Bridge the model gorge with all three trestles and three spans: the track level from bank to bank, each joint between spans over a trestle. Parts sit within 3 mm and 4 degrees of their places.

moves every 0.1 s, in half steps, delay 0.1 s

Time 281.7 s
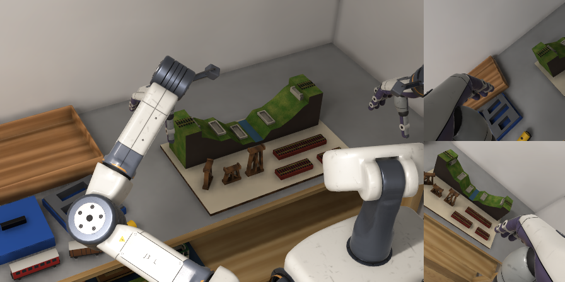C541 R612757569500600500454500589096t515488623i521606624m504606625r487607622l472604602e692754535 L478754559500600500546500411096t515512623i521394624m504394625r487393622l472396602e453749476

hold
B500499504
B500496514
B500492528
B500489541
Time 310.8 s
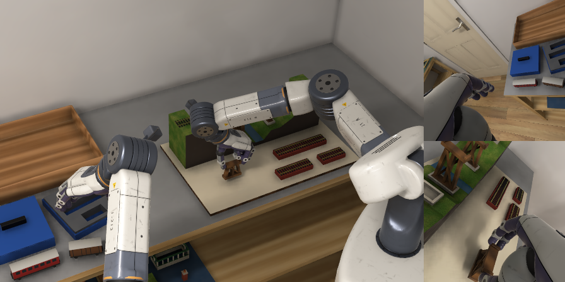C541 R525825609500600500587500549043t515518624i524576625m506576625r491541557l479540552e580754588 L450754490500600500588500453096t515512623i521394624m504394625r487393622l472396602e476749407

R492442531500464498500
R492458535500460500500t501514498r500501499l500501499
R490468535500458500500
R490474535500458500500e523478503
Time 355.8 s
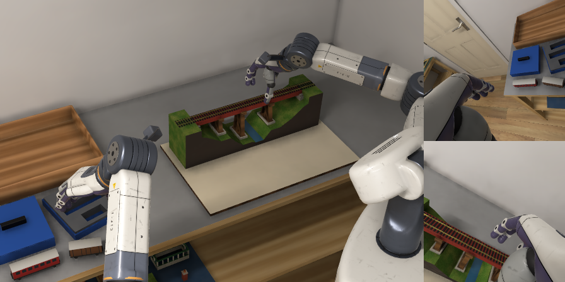C541 R544792645481598496455495589076t515502624i524592626m507592626r490540565l479539560e638756591 L450754490500600500588500453096t515512623i521394624m504394625r487393622l472396602e476749407

R549470405t500489500i499507500m500511500
R543478420t501492499i500507499m500509500
R531486440
R518494466
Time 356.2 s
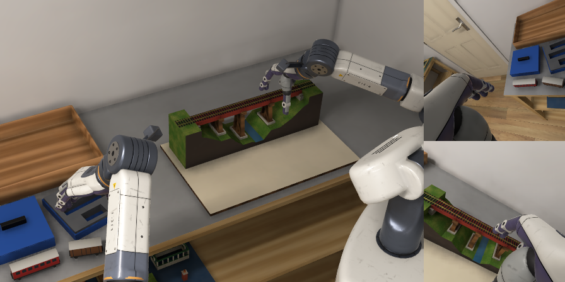C541 R553787628481598496455495589096t515489623i524604625m507605626r490540566l479539560e651762587 L450754490500600500588500453096t515512623i521394624m504394625r487393622l472396602e476749407

hold
R502502496
hold
hold
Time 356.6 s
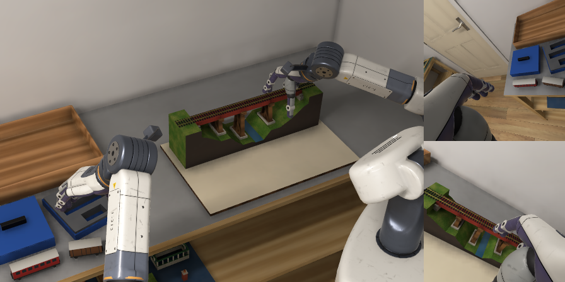C541 R555786625481598496455495589096t516488623i524604625m507606626r490540566l479539560e653763585 L450754490500600500588500453096t515512623i521394624m504394625r487393622l472396602e476749407

hold
hold
hold
hold
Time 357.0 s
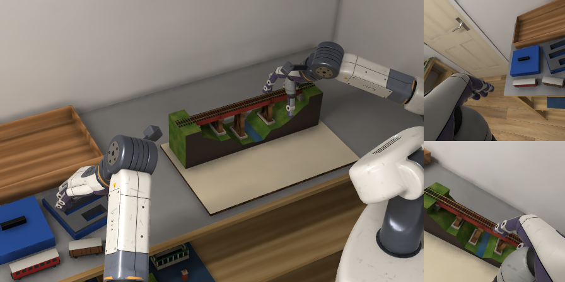C541 R555786625481598495455496589096t516488623i524604625m507606626r490540566l479539560e653763585 L450754490500600500588500453096t515512623i521394624m504394625r487393622l472396602e476749407

hold
hold
hold
hold
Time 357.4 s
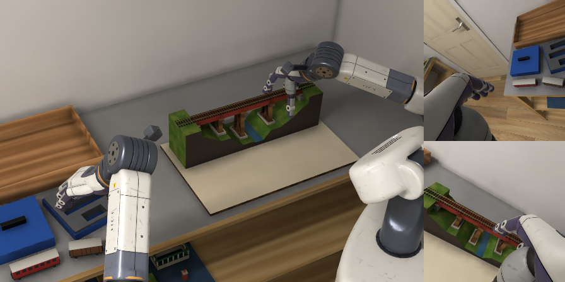C541 R555786625481598495455496589096t516488623i524604625m507606626r490540566l479539560e653763585 L450754490500600500588500453096t515512623i521394624m504394625r487393622l472396602e476749407

done
